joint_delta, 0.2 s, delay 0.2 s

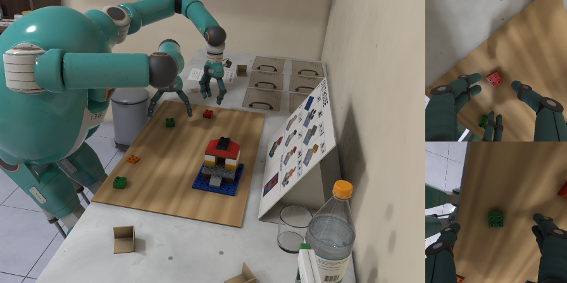R joints 119 5 -83 90 89 -82 86, 305 188 58, 0 -1 -100, 91 41 0, 126, tips 0 -73 146, 12 71 147, -12 72 147. L joints 90 91 -68 121 -88 79 16, 435 308 86, 0 1 -100, 80 -61 0, 52, tips 0 35 146, 12 -34 147, -12 -34 146. Torso joints 385. Base. Camera 738 -1040 739, -18 83 -52, 97 24 4

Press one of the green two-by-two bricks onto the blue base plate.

R500500500500500500500467t500516500i500480500m500480500 L500500500500500500500499t500500500i500501500m500500500 B500500500
